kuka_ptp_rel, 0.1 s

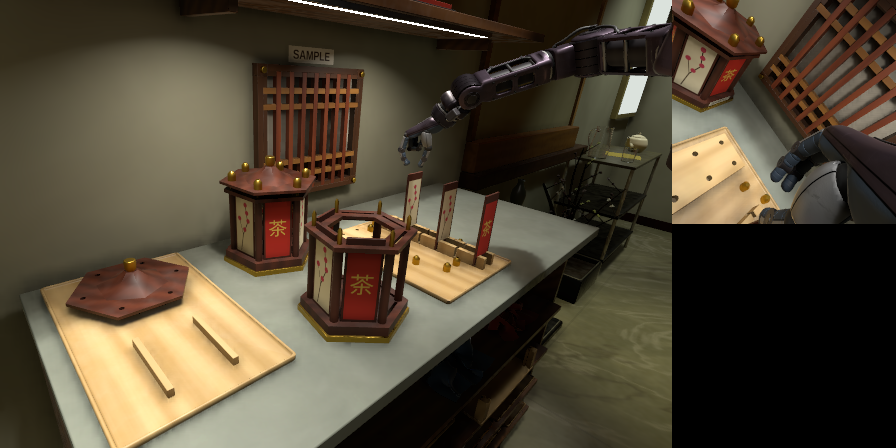R joints 96 66 -117 93 66 -37 42, 550 -340 231, 0 0 -100, 100 1 0, 22, tips 13 22 104, 20 56 105, 6 57 105, -9 34 56, -19 34 49. Torso joints 852. Base. Camera 264 618 446, 42 -82 -37, -88 -48 6

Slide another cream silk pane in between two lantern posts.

PTP_REL {A1 -0.62, A2 0.10, A3 0.52, A4 -1.66, A5 -0.91, A6 -0.90, A7 2.94}
GRIP(22.4)
